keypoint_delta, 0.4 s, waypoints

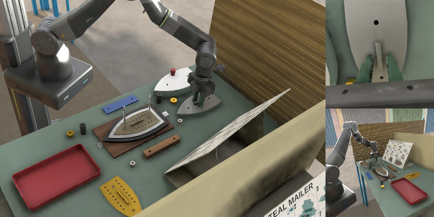R 215 1005 1082, 0 100 0, 59 0 -81, 23. Base. Camera 1036, 5 70 71, 100 -7 0

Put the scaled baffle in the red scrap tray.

R500490500498500504503500497
